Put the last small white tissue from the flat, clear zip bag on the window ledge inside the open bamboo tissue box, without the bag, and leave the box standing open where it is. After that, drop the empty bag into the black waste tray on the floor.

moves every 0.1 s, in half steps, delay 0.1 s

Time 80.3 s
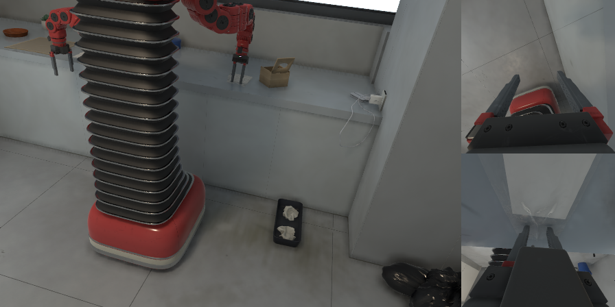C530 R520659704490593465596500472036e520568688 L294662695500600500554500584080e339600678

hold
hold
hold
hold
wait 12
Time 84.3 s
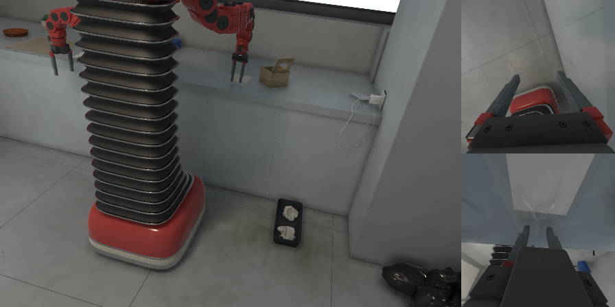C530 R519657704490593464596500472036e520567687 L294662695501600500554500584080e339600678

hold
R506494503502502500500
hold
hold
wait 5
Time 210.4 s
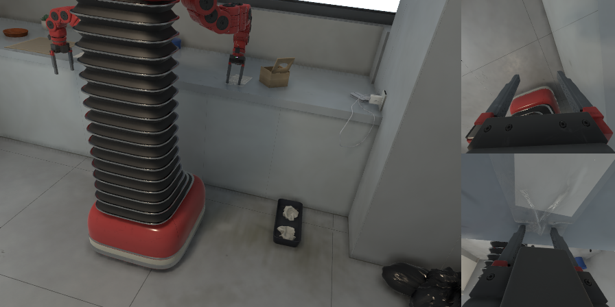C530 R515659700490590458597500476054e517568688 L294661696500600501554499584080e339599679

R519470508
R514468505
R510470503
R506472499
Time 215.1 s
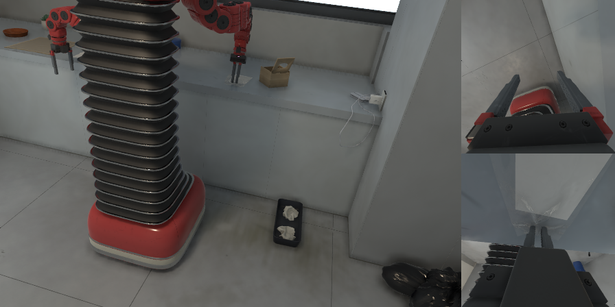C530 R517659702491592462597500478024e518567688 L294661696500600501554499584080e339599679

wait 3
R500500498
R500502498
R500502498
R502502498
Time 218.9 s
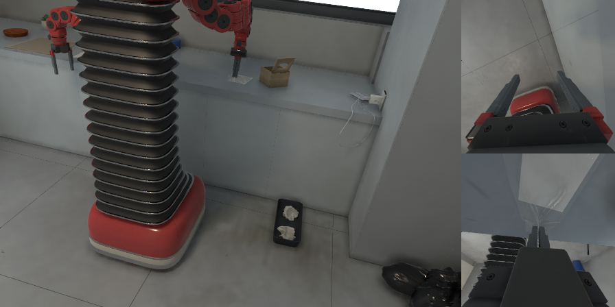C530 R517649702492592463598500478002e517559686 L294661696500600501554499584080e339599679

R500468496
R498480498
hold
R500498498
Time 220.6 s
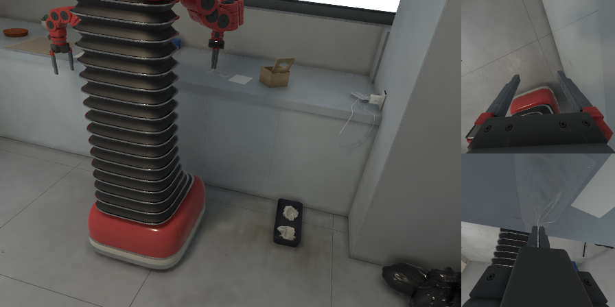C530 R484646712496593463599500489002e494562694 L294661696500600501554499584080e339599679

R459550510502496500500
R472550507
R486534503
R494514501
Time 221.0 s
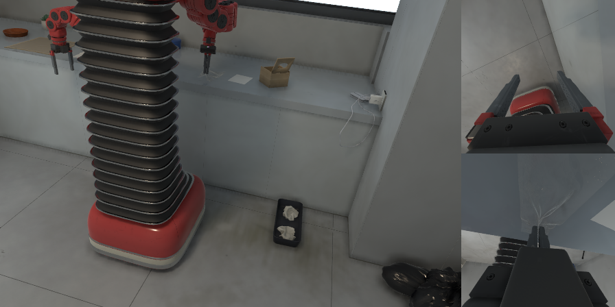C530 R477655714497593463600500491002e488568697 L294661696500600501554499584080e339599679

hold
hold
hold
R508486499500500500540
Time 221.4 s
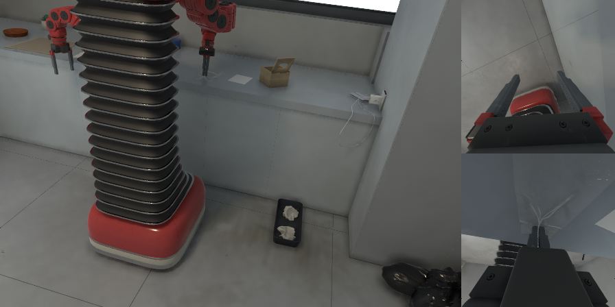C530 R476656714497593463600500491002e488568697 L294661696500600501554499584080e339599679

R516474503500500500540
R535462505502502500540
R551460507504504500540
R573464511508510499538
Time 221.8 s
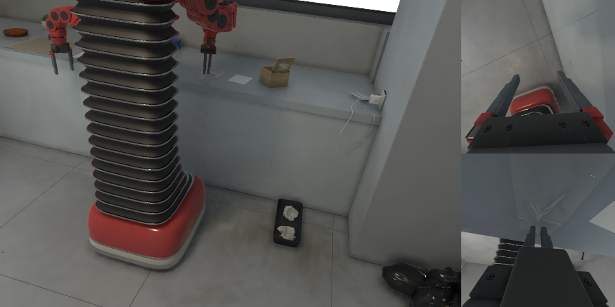C530 R480652715497593464600500491025e492564696 L294661696500600501554499584080e339599679

R590472516512514497500
R604486519518518496500e572484475
R608498520520522494500e577506465
R612506520522524494500e577510463
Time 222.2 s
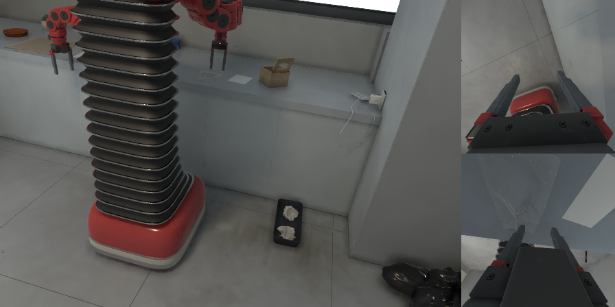C530 R498648719496596473598499481056e505561692 L294661696500600501554499584080e339599679

R612510522522526494500e572504469
R604518519522524494500e562502474
R588524518520520496500e553512481
R568532514516514497500
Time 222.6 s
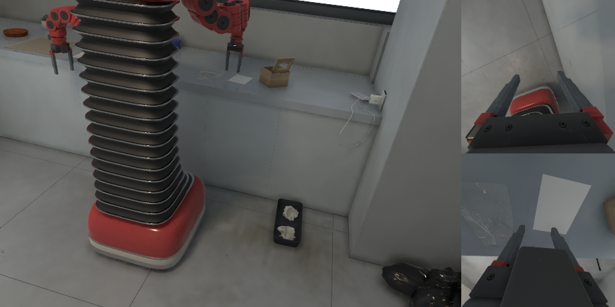C530 R520651724496599488593499464056e518562686 L294661696500600501554499584080e339599679

R547538510512510497500
R526542504
R510538501
R502524498
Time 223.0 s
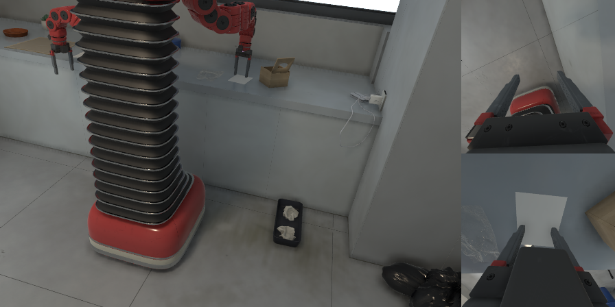C530 R526658725496600493591501460056e521567686 L294661696500600501554499584080e339599679

hold
hold
hold
R500500498500500500490
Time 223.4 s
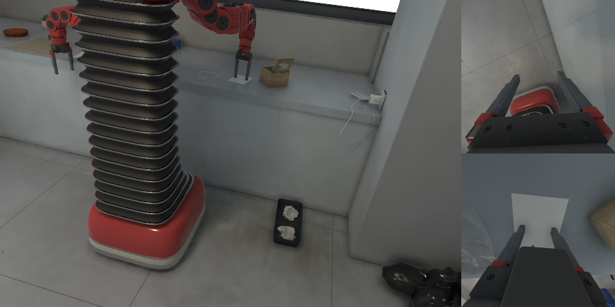C530 R526660725497600493591500460056e521567686 L294661696500600501554499584080e339599679

R500500498500500500490
R500500498500500500490
R500500500500500500490
R500500500500500500490
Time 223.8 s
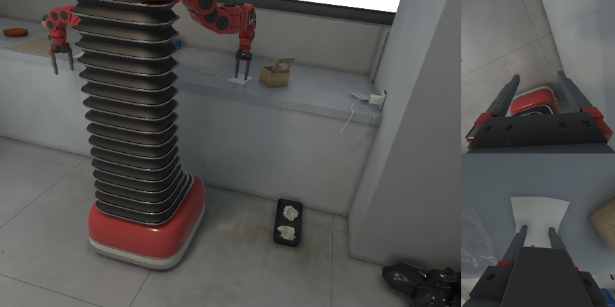C530 R526660725497600493591500460044e521567687 L294661696500600501554499584080e339599679

R500500500500500500490
R500500498500500500490
R500500498500500500490
R500500498500500500490
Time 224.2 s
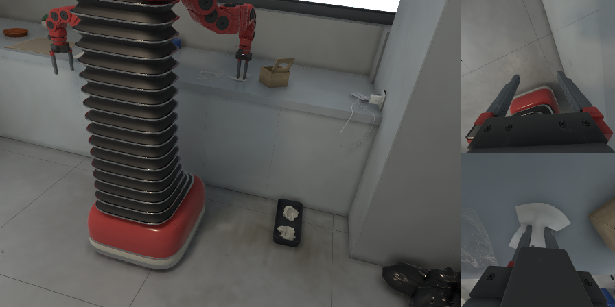C530 R527660725497600493591500460017e521567687 L294661696500600501554499584080e339599679

R500500498500500500490
R498500498500500500492
R498500498500500500493
R500500498500500500497
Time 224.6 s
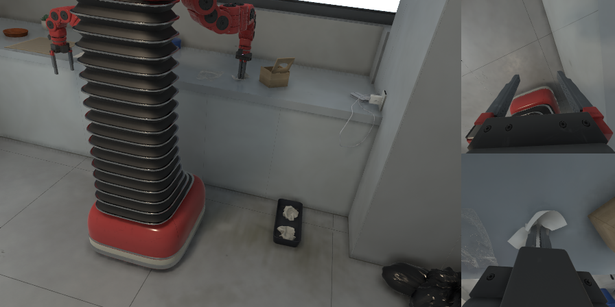C530 R526660725497600493591500460004e521567687 L294661696500600501554499584080e339599679

hold
R500500498500500500504
R500500498
hold
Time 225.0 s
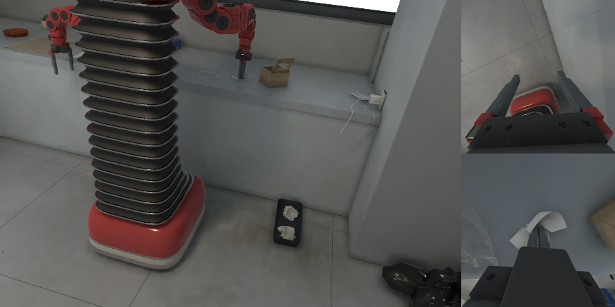C530 R526660725498600493591500460002e521567687 L294661696500600501554499584080e339599679

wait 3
R500488498
R500472498
R502456500
R502446498
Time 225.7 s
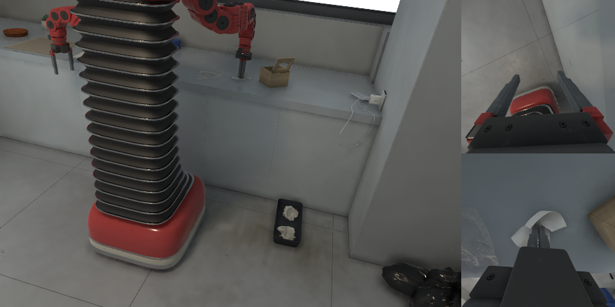C530 R526657725498600493591500460002e521564686 L294661696500600501554499584080e339599679

R500440496e505476488
R498440496
R498458498500500502500e507504487
R500478498e505512493
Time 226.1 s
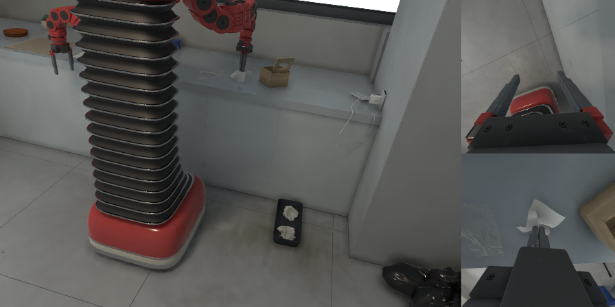C530 R526646725498600493592499460002e522560683 L294661696500600501554499584080e339599679

Re506514497 Le500504502
hold
hold
hold
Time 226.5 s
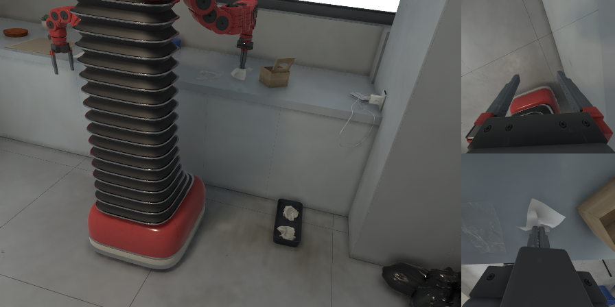C530 R526645725497600493591500460002e522561682 L294661696500600501555499584080e339599679

hold
hold
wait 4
R514460497502502498500
R530424495504502496500
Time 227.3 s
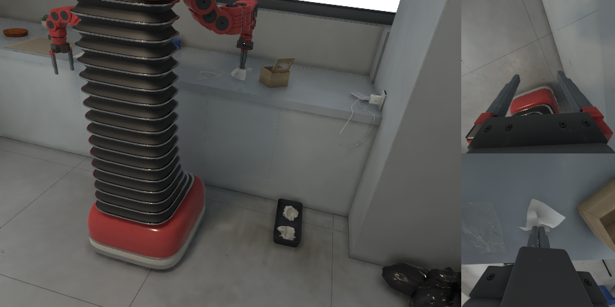C530 R526645725497600493591500459002e522560682 L294661696500600501555499584080e339599679

R553406491505504493500
R569414486507504493500
R587430484509506491500
R601444483511506489500e543484468 Le498500500
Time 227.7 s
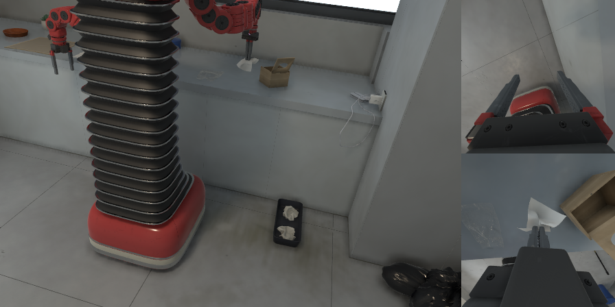C530 R537629724502600498590498457002e528552676 L294661696500600501554499584080e339599679

R613460480511508487500e545502468 Le500500502
R617472479511508487500
R621486479511508487500
R615494480511508487500
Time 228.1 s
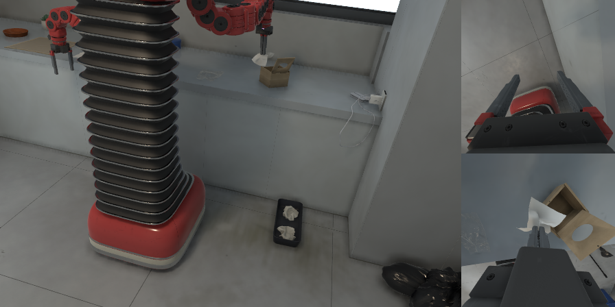C530 R558622721510599505588494453002e537552669 L294661696500600501554499584080e339599679

R579498485509506491500
hold
R506496499502500498500
hold
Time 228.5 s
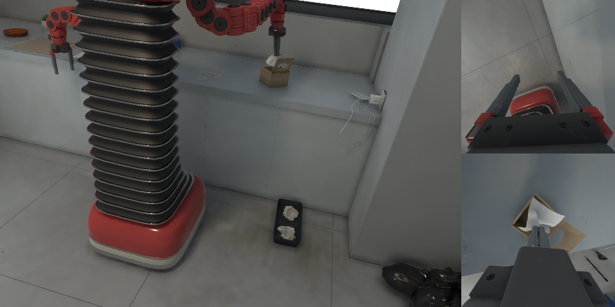C530 R571621718514599509586492449002e541552667 L294661696500600501554499584080e339599679

hold
hold
hold
hold
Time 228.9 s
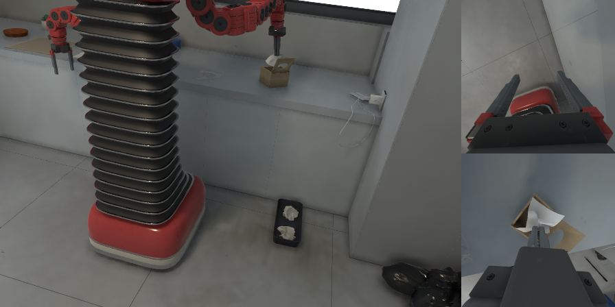C530 R571621719515598509586492449002e541552667 L294661696500600501554499584080e339599679

hold
hold
R500520498
R500542498
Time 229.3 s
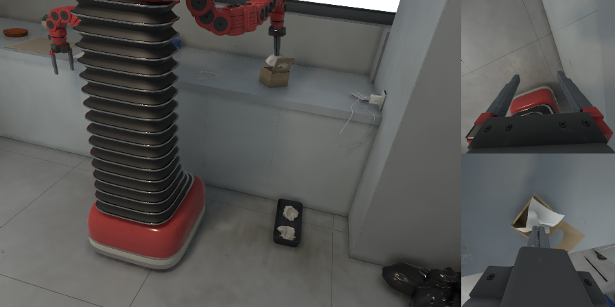C530 R571621719515598509586491449002e541552667 L294661696500600501554499584080e339599679

R500558498
R500558500
R498560498
R498558500
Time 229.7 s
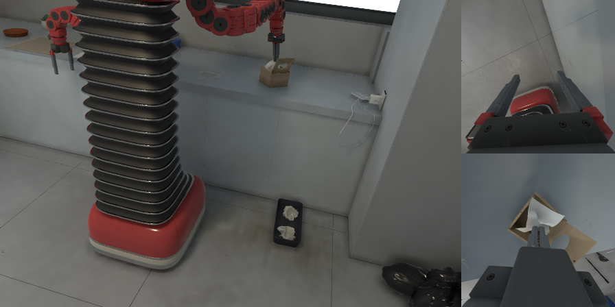C530 R571633718515599508586491449002e541557668 L294661696500600501554499584080e339599679

R500556500
R502556498
R502556498
R498552498
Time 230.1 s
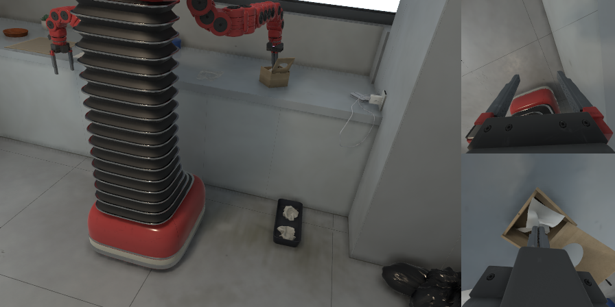C530 R571644719515599508586492449002e541563669 L294661696500600501554499584080e339599679

R500534498
hold
hold
hold
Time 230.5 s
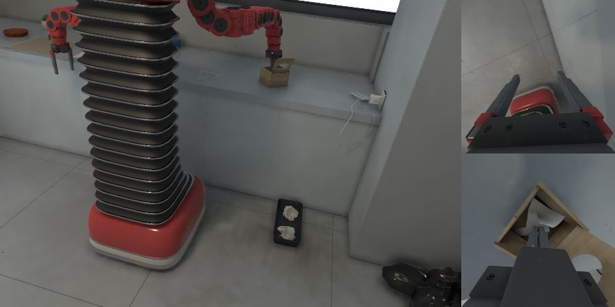C530 R571650719515598509586491450002e541565670 L294661696500600501554499584080e339599679

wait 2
R500496500500500500524
hold
R500494498
R500488498
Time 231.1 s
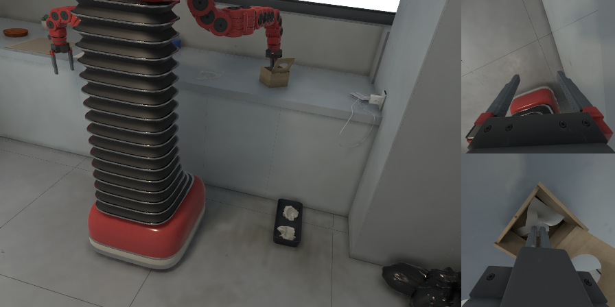C530 R571650719515598509586491449020e541565670 L294661696500600501554499584080e339599679

R500462498
R500434498
R500416496
R500410498
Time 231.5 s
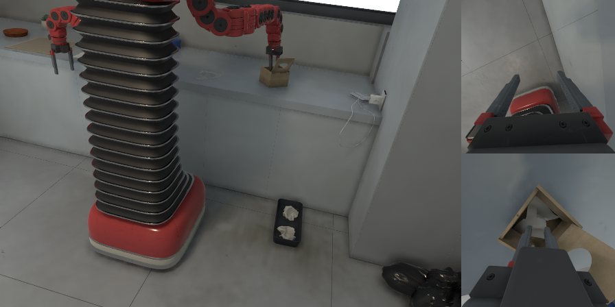C530 R571642719515598509586491449026e541559668 L294661696500600501554499584080e339599679

R500412500e501472494 Le500500502
R498414500e500478498 Le500500502
R500414500
R500418498
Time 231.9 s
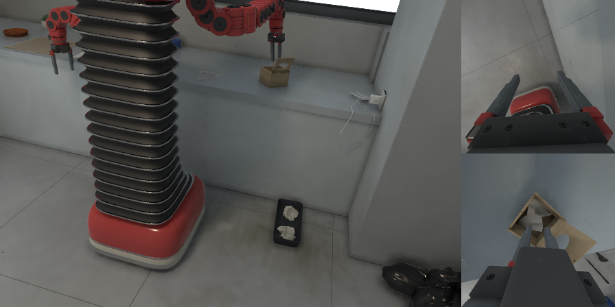C530 R571625719515598509586491449026e541554667 L294661696500600501555499584080e339599679

R500444498
R500474498
hold
hold
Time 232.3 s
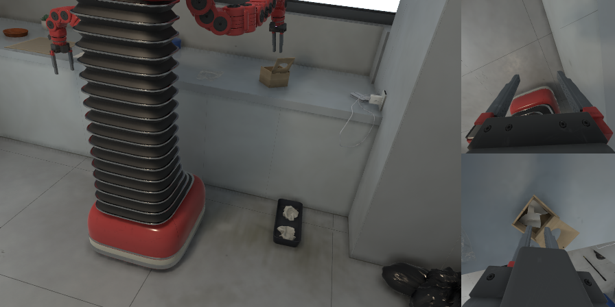C530 R571616719515598509586491449026e541551667 L294661696500600501555499584080e339599679

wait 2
R498498498
hold
R498498498
hold
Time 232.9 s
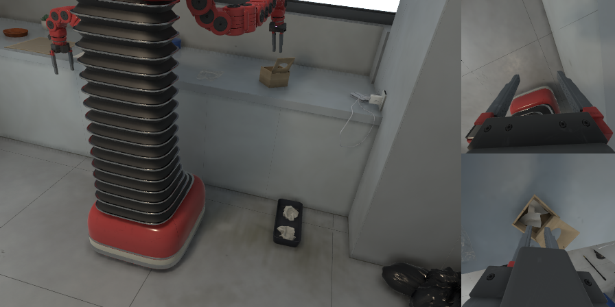C530 R571616719515598509586491449026e541551667 L294661696500600501554499584080e339599679

hold
hold
R458514502496496502500
R418530507492494505500
R391540512491490507500
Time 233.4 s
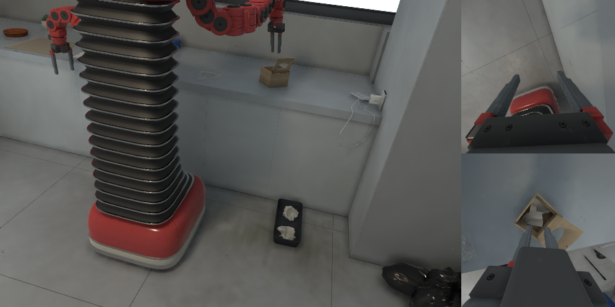C530 R564619719513599507587492451026e537552668 L294661696500600501554499584080e339599679

R393540512491492507500
R406534508493492507500
R426526507495494507500
R440520505494494505500e470520519 Le498500500
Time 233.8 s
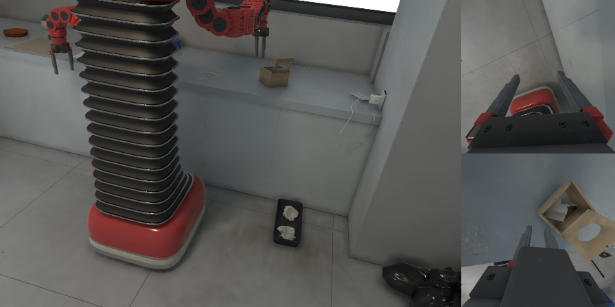C530 R546626721509600502590492456026e529556671 L294661696500600501554499584080e339599679

R438520508494494505500e456544524
R426526507495492507500e438568530 Le500500498
R416532504493494507500e433566532
R408538506491494507500e433550534
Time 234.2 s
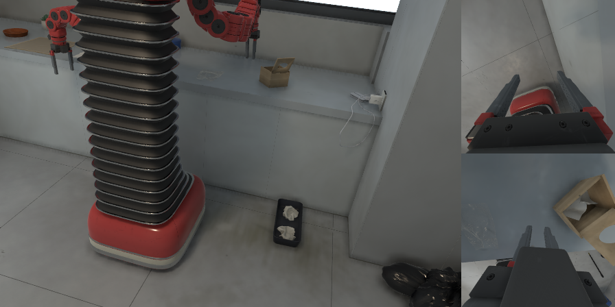C530 R532631723505600499592495461026e519566676 L294661696500600501554499584080e339599679

R398540509489492507500e439530534
R390540510491490507500e453512532 L500498500
R390538510491490507500e465492531
R390540510491490507500e469480539
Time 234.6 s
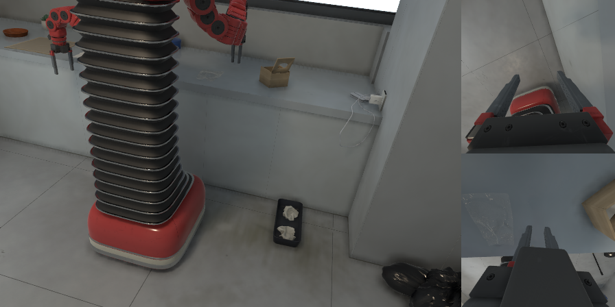C530 R512640725502600492594496466026e509569682 L294661696500600501554499584080e339599679

R390540508489490509500e464474547
R396544509491492509500e457470552 Le502500500
R408546508493494509500e450486549 Le500500502
R428548504495494507500
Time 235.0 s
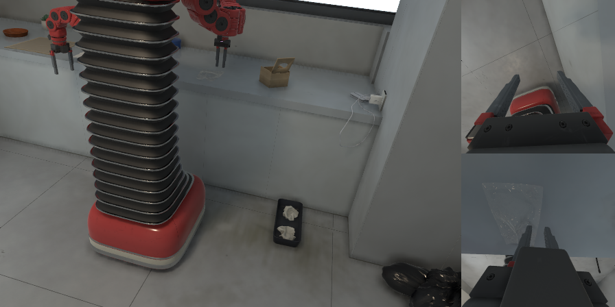C530 R492649727497599485596498472026e500565691 L294661696500600501554499584080e339599679

R446550503 L502496498
R466548501498496502500
R486544501
R498530500
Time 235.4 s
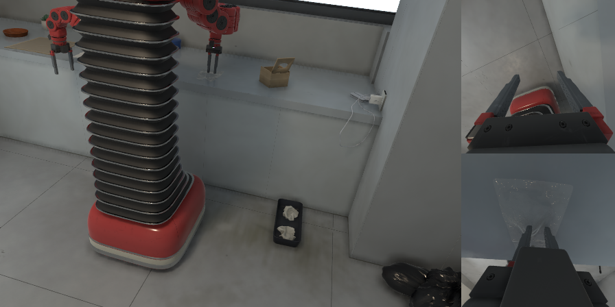C530 R484658728496598482597499475026e494571695 L294661696500600501554499584080e339599679

hold
R502502498
hold
hold
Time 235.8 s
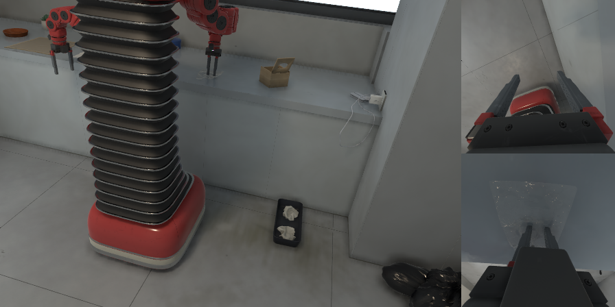C530 R484660728496598483597500475026e494572695 L294661696500600501554499584080e339599679

hold
hold
hold
hold
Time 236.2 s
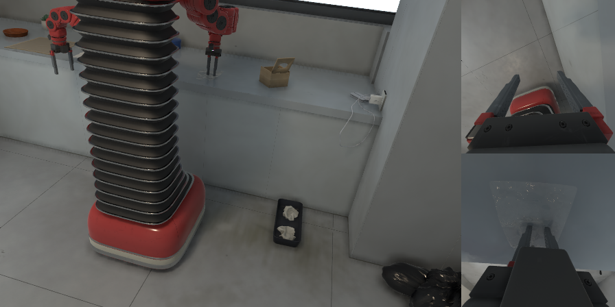C530 R484660728496598483597500475026e494572695 L294661696500600501554499584080e339599679

hold
R502500496500500500490
R502500496500500500490
R502500496500500500490
R500500496500500500490
R500500496500500500492
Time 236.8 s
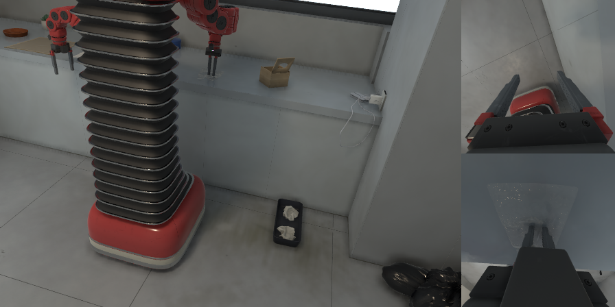C530 R484660728496598483597500475011e494571695 L294661696500600501554499584080e339599679

R500500496500500500492
R502500498500500500497
hold
R502500496500500500505
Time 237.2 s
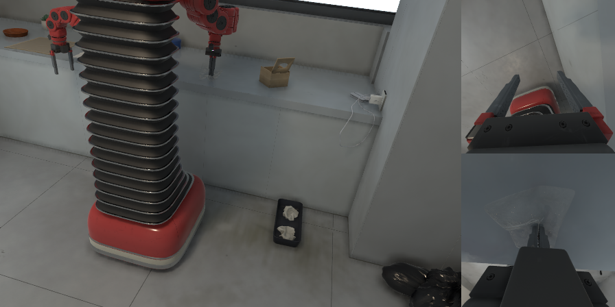C530 R484660728496598483597500475002e494571695 L294661696500600501554499584080e339599679

hold
hold
R500500498500500500497
hold
